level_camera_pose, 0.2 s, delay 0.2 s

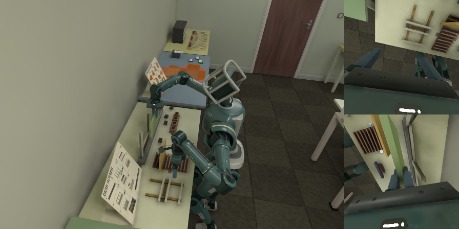R -68 1004 1376, 0 100 0, -99 0 16, 12. L 73 990 893, 0 100 0, 16 0 99, 110. Base. Camera 1342, 3 58 81, 100 -5 0
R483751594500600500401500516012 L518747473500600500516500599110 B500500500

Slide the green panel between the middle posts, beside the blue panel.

R479737616500600500401500516000
